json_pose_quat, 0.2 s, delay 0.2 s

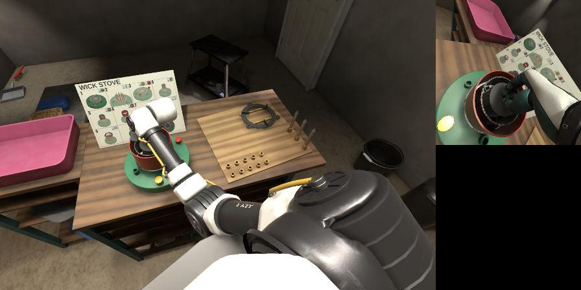R 597 -151 183, 4 -1 -100, 95 32 3, 5, tips 14 36 124, 24 55 125, 6 58 125, -10 43 56, -22 42 51. Base. Head -39 52. Camera 51 -50 775, 48 -39 -79, -62 -78 0
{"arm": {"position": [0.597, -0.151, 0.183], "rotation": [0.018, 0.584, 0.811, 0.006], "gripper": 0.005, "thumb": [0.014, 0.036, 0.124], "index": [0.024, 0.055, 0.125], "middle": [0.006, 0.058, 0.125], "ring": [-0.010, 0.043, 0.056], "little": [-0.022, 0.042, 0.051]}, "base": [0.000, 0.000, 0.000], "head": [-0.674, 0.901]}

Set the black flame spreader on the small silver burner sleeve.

{"arm": {"rotation": [0.017, 0.584, 0.811, 0.005], "gripper": 0.013, "thumb": [0.015, 0.031, 0.124], "index": [0.024, 0.061, 0.125], "middle": [0.006, 0.062, 0.125], "little": [-0.021, 0.041, 0.051]}, "head": [-0.673, 0.901]}
